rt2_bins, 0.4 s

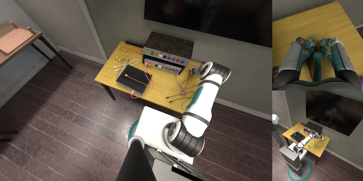R 852 -185 778, 66 -27 -70, -75 -33 -58, 24, tips 0 -22 147, 21 -7 147, 10 13 146, 12 -17 93, -18 -6 147. Base. Camera 0 209 1637, 39 16 -91, 37 -93 0

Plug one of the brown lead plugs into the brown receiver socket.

0 127 126 125 128 128 132 217 128 128 128 128 128 128 128 128 128 128 128 128 133 128 127 128 128 128
